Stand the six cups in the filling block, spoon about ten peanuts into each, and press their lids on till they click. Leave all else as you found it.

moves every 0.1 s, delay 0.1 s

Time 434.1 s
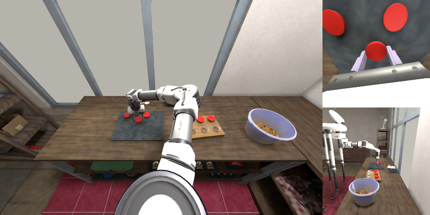C545 R459663382499600500599501517057e527571336 E499545

R554484495499509499500
R555485495499509499500
R556486495500509500500
R556487495500508500500
R556488495499508500500
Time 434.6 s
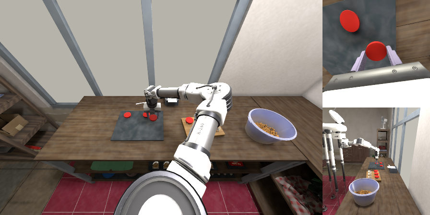C545 R488655379500600501600500501057e548562325 E499545

R556490495499509500500
R557492495500509500500
R557492495500509500500
R556493495500508499500e522490472
R556495495500508499500
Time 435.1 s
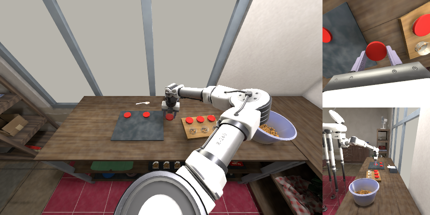C545 R518649377499600500599501485057e565557309 E499545

R557496495500509500500
R558497495499509500500
R558499495499509500500
R557501495500509499500
R557502494500509499500
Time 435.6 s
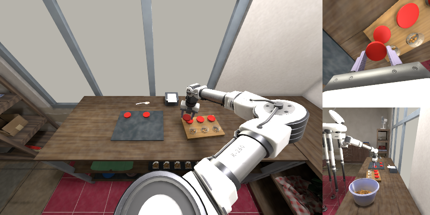C545 R551648374500600500595500468057e576556294 E499545

R557502494500508500500
R557504495500508500500
R556505495500509500500
R556506495500509500500
R556508494500509500500e505510494
